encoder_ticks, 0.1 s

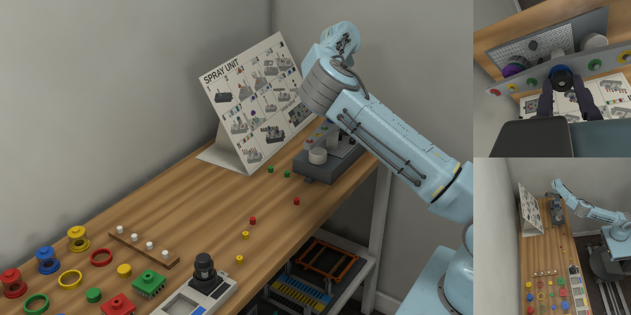R joints -3 63 -78 80 29 101 81, 556 -316 158, -1 0 -100, 9 100 0, 29. Torso joints 480. Base. Camera -19 835 807, 53 -66 -53, -79 -61 -4
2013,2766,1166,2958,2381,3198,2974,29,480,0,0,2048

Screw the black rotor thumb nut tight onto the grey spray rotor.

1995,2818,1077,2984,2423,3277,3219,1,482,0,0,2048
